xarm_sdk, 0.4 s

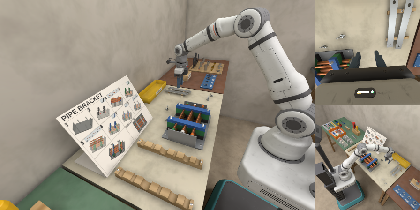R 649 -113 141, 0 0 -100, 24 -97 0, 42. Base. Camera 185 661 558, 55 -63 -54, -77 -64 -4
arm.set_servo_cartesian([648.8, -113.5, 141.0, 179.9, 0.0, 13.8])
arm.set_gripper_position(321)
base.move(0.0, 0.0, 0.0)

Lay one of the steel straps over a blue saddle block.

arm.set_servo_cartesian([708.5, -180.6, 103.0, 179.6, -0.2, 13.8])
base.move(-0.2, 0.0, 0.0)
